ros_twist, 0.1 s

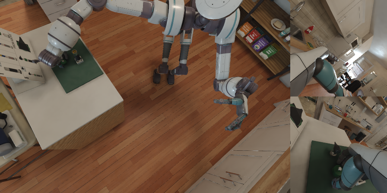R 373 -953 32, 0 0 -100, -100 -5 0, 56, tips 22 20 153, 30 96 155, 6 96 155. L 791 33 360, 29 -95 -5, -95 -29 -11, 119, tips 21 13 152, 30 -130 154, 6 -130 154. Base. Camera 971 -439 1070, -33 9 -94, -3 99 11

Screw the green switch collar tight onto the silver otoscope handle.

right_twist: {linear: {x: 0.000, y: 0.000, z: 0.000}, angular: {x: 0.00, y: 0.00, z: 0.00}}
right_gripper: {position: 0.053}
right_thumb: {thumb_x: 0.000, thumb_y: 0.022, thumb_z: 0.000}
right_index: {index_x: -0.002, index_y: -0.019, index_z: 0.001}
right_middle: {middle_x: 0.000, middle_y: -0.012, middle_z: 0.000}
left_twist: {linear: {x: 0.000, y: 0.000, z: 0.000}, angular: {x: 0.00, y: 0.00, z: 0.00}}
left_gripper: {position: 0.119}
left_thumb: {thumb_x: 0.000, thumb_y: 0.000, thumb_z: 0.000}
left_index: {index_x: 0.000, index_y: 0.000, index_z: 0.000}
left_middle: {middle_x: 0.000, middle_y: 0.000, middle_z: 0.000}
cmd_vel: {linear: {x: 0.000, y: 0.000}, angular: {z: 0.00}}
